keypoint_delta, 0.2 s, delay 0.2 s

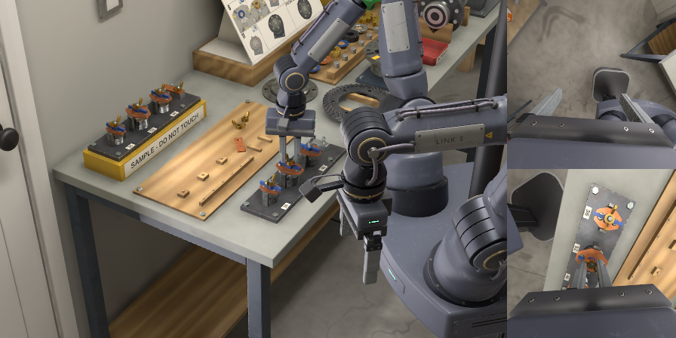R 70 1126 1640, 0 100 0, -99 0 13, 19. L 156 901 1040, 0 100 0, -21 0 98, 110. Base. Camera 1210, -1 58 82, 100 1 0

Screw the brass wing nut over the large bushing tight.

R500500500484501478517501521 L500500500 B500500500
